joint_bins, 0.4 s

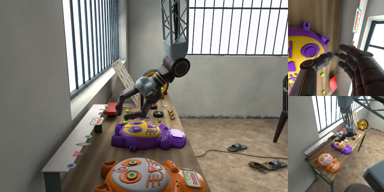R joints -20 69 -27 113 -36 -57 29, 770 59 886, 63 34 -70, 62 33 71, 16, tips 0 -21 176, 30 19 178, 0 19 178, -30 19 178. Torso joints 719. Camera 326 752 1168, 44 -86 -25, -89 -46 1

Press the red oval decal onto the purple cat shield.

131 127 124 121 110 140 142 27 128 128 128 128 128 128 128 128 128 128 128 128 128
